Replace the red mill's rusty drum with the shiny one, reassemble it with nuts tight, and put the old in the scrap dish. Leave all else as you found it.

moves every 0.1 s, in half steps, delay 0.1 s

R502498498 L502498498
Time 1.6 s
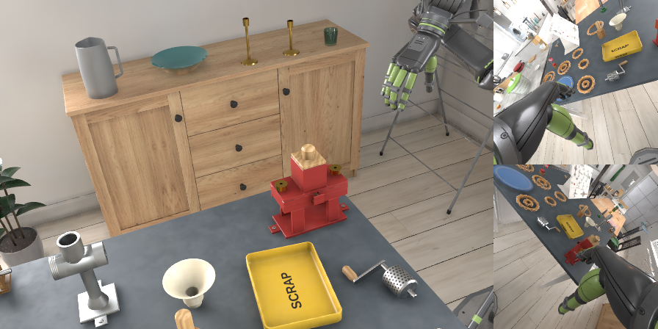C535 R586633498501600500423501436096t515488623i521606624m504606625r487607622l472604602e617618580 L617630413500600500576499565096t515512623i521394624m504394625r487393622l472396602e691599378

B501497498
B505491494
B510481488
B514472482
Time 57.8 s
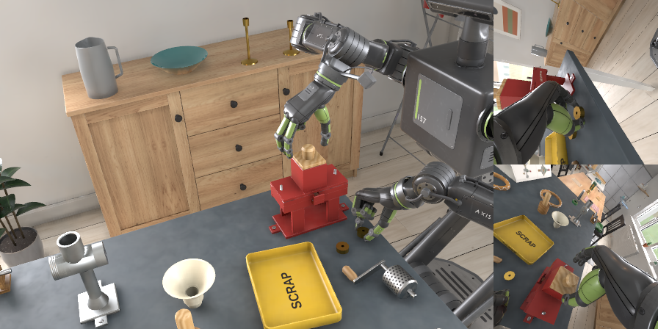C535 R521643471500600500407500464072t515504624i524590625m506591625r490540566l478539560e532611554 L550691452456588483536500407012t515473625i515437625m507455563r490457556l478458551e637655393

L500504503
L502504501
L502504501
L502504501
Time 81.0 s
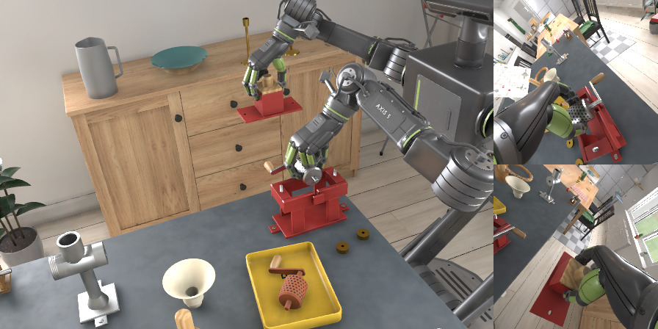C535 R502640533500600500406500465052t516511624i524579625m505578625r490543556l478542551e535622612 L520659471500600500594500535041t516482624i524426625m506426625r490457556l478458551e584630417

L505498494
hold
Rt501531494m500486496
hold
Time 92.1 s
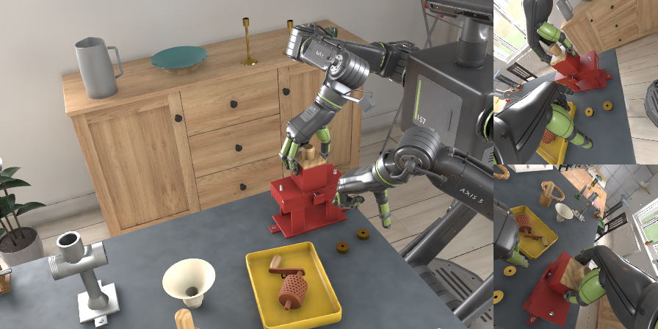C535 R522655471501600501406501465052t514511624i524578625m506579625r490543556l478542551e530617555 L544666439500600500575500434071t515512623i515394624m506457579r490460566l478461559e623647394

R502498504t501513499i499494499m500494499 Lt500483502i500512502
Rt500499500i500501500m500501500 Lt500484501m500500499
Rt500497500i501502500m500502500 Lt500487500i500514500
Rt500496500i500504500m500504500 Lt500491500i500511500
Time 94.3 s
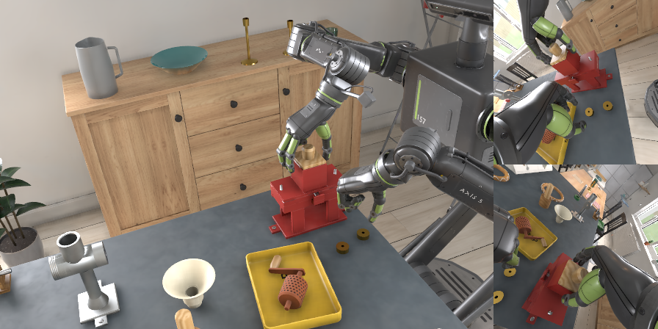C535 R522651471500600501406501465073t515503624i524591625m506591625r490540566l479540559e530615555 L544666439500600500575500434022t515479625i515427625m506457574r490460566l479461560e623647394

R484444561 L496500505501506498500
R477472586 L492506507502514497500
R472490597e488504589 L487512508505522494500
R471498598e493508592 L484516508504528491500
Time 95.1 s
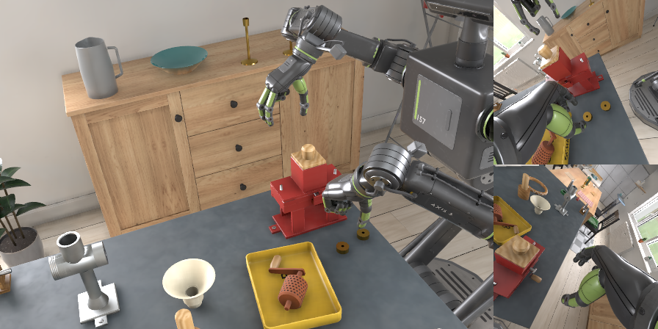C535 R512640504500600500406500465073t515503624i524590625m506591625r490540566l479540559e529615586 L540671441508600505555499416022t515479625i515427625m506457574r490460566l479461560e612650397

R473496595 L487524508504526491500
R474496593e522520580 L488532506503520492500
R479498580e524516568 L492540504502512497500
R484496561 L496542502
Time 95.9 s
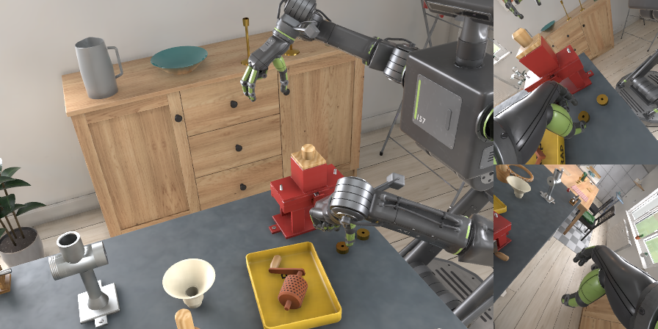C535 R503640534500600500407500464073t515503624i524590625m506591625r490540566l479540559e535623612 L536684442516598506536500407022t515479625i515427625m506457574r490460566l479461560e604656401

L502498501
hold
R503498500 L500498500
R502498497
hold
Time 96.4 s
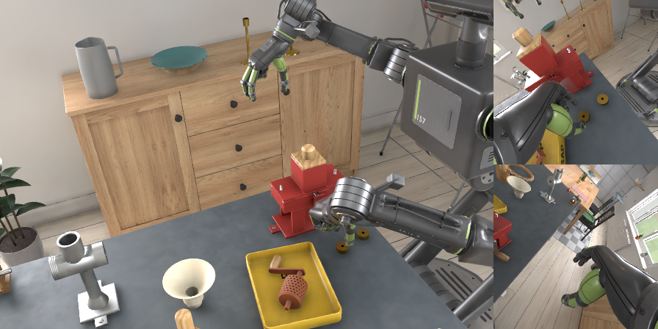C535 R503640533500600500407500464073t515503624i524590625m506591625r490540566l479540559e535623612 L536684442516598506536500407022t515479625i515427625m506457574r490460566l479461560e604656401

hold
hold
L503518500
L503538500
L503540500
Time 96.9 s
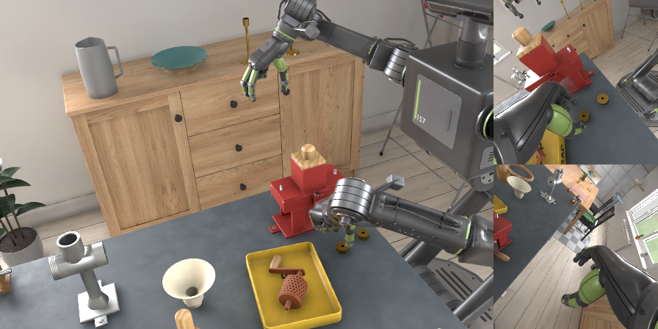C535 R503640533500600500407500464073t515503624i524590625m506591625r490540566l479540559e535623611 L536685442516598506536500407022t515479625i515427625m506457574r490460566l479461560e604657401

L502530501
L503516502
L503504502
hold
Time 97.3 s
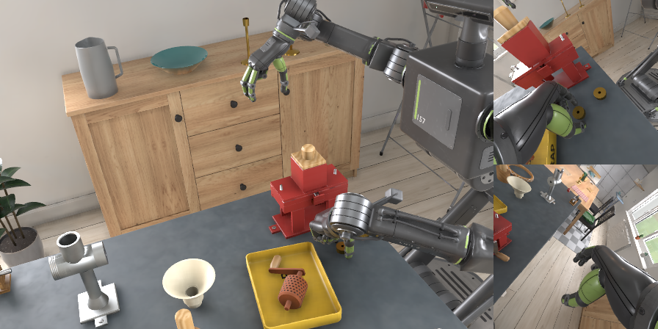C535 R503640533500600500407500464073t515503624i524590625m506591625r490540566l479540559e535623611 L536692442516598506536500407022t515479625i515427625m506457574r490460566l479461560e605660401

Lt500493500i500505500
Lt500487500i500511500
Lt500488500i501511500
Lt500495500
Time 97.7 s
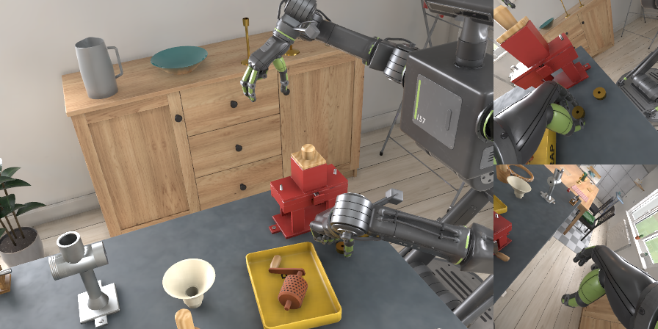C535 R503640533500600500407500464073t515503624i524590625m506591625r490540566l479540559e535623611 L536693442516598506536500407012t515472625i515433626m506457574r490460566l479461560e605660401

Lt500497499i500503499
Lt501492497i501508497m500500498r500500498l500500498
Lt501487495i501512496m500500497r500500497
Lt501487496m500500497r500500497l501500497
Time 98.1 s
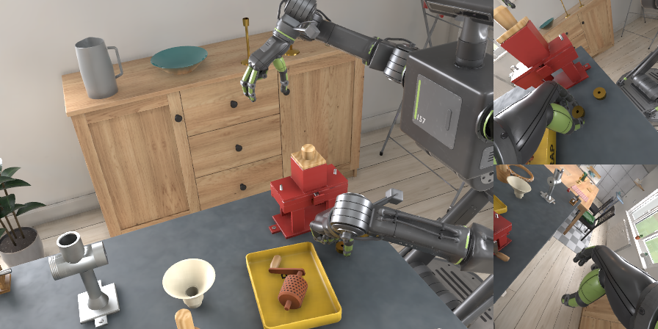C535 R503640533500600500407500464073t515503624i524590625m506591625r490540566l479540559e535623611 L536693442516598506536500407011t515471625i515434625m506457573r490460565l479461559e605660401

Lt501486496i502512497m500500497r500500497l501499497
Lt501487497m500500497r500500497
Lm500500497r500500497l500500498
Lm500500497r500500497l500500498
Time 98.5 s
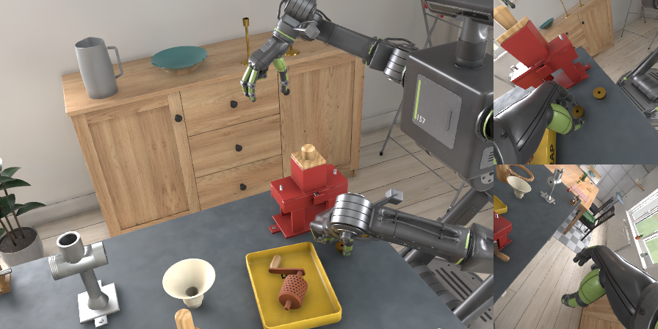C535 R503640533500600500407500464073t515503624i524590625m506591625r490540566l479540559e535623611 L536693442516598506536500407010t515470624i516434625m506457570r490460561l479460555e605660401

hold
L502494501m500500497r500499497l500499498
L502476501
L500454500t502488496i501513496m500500497l500499498e494472498
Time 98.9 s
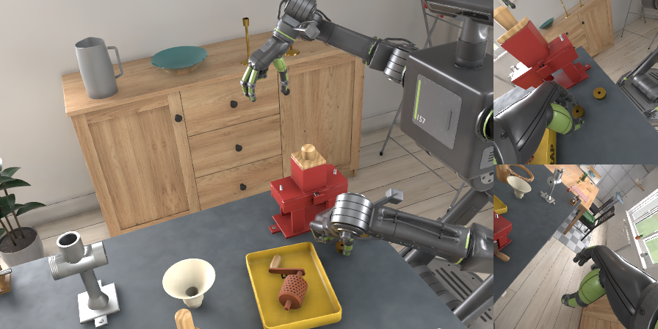C535 R503640533500600500407500464073t515503624i524590625m506591625r490540566l479540559e535623611 L536692442516598506536500407010t515470624i516434625m506456566r490459558l479460553e605660401

L494432501r499499498e483464502
L486416499
L468414499m500499499l500499499
L453418499t501487497r500498499
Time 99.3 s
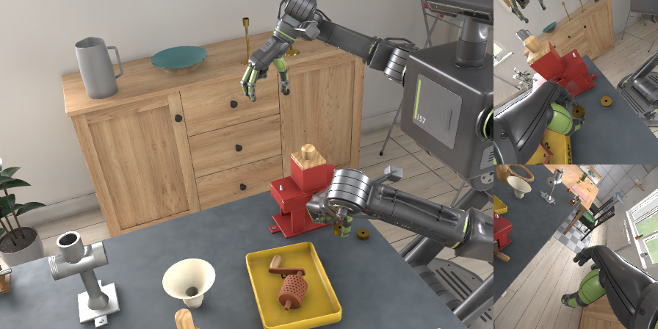C535 R503640533500600500407500464073t515503624i524590625m506591625r490540566l479540559e535622611 L533676442516599507536500407010t516470624i515435625m506456564r490458556l478459551e602653402

L439426501
L432434504
L431440518
L434448538
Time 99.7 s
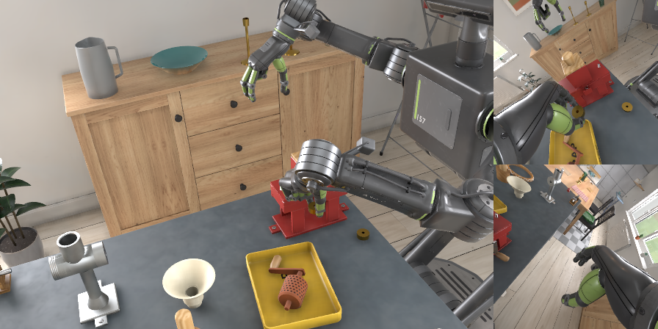C535 R503640533500600501407500464073t515503624i524590625m506591625r490540566l479540559e535622611 L519661442517598507536500407010t515470624i515435625m506456563r490457556l478458551e587643411

L446464562
L458478579
L468492581e469484547
L478504576
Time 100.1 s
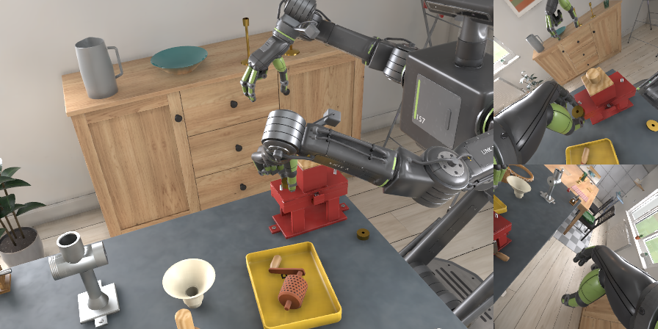C535 R503640533500600500407500464073t515503624i524590625m506591625r490540566l479540559e535622611 L507654456516598506536500407010t515470624i515435625m506456563r490457556l478458551e575635426

R503498500 L489522547
L497532518
L503522500
hold
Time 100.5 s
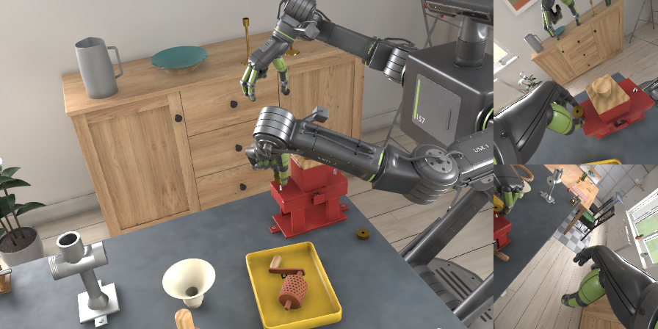C535 R503640534500600500407500464073t515503624i524590625m506591625r490540566l479540559e535623612 L505660465516598506536500407010t515470624i515435625m506456563r490457556l478458551e572637430

hold
L503498500
hold
L504500498
L505500496
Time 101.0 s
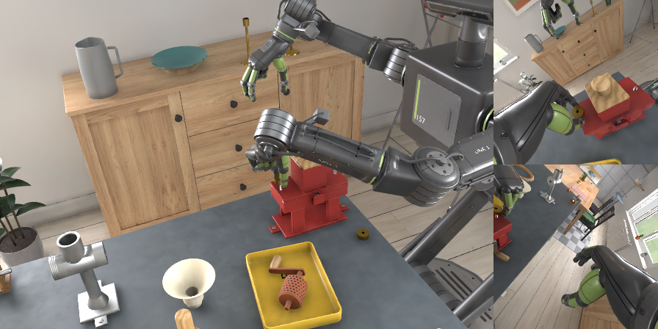C535 R503640533500600500407500464073t515503624i524590625m506591625r490540566l479540559e535623612 L505660465516599506536500407010t515470624i515435625m506456563r490457556l478458551e572637429

L505502496
L504504498
L503506500
L503506500
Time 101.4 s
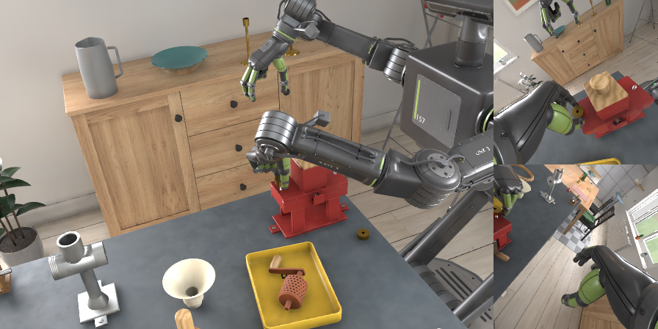C535 R503640533500600500407500464073t515503624i524590625m506591625r490540566l479540559e535623612 L505661465516599506536500407010t515470624i515435625m506456563r490457556l478458551e572638429

L503504500
L503504500
L503506500
L503506500
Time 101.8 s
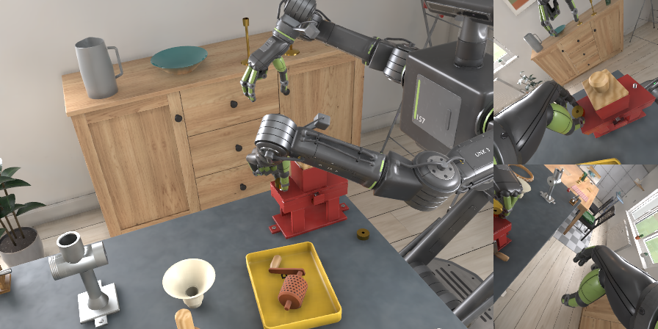C535 R503640533500600500407500464073t515503624i524590625m506591625r490540566l479540559e535623612 L505663465516599506536500407010t515470624i515435625m506456563r490457556l478458551e573639428

L503504500
L503506500
hold
L503498500
hold
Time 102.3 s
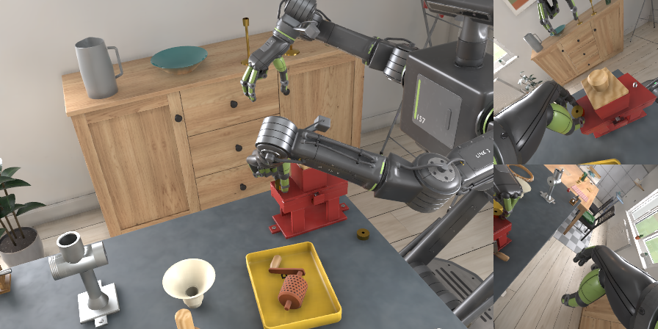C535 R503640533500600500407500464073t515503624i524590625m506591625r490540566l479540559e535623612 L505663465516599506536500407010t515470624i515435625m506456563r490457556l478458551e573640428

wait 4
Lt500493498i501507498
L503498500t500499500i500501500
Lt500502500i500498500
Lt500502500i500498500
hold
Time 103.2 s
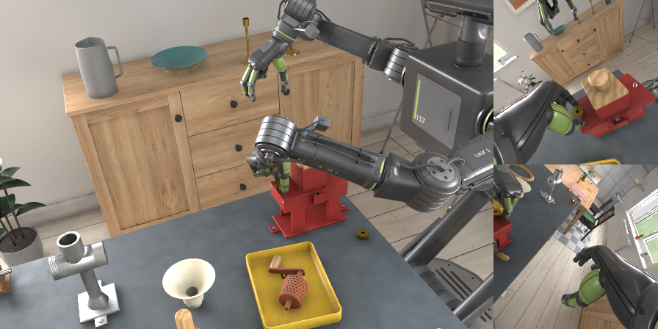C535 R503640533500600500407500464073t515503624i524590625m506591625r490540566l479540559e535623612 L505663465516599506536500407013t515472625i515433625m506456563r490457556l478458551e573640428

hold
Li500501500
Li500502500
L495496496
L476496492i500501500
L472496487
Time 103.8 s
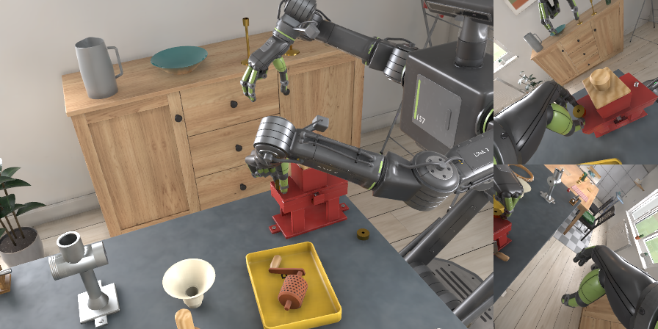C535 R503640533500600500407500464073t515503624i524590625m506591625r490540566l479540559e535623612 L503663464516599506536500407014t515473624i515433625m506456563r490457556l478458551e572639429

L493498480500502500500t500501500m500500502r500501502l500501501
L513498482i500499500r500502504l500502504
L530498500m500501507r500503505l501503504
L543498510m500501504r500501506l501501505
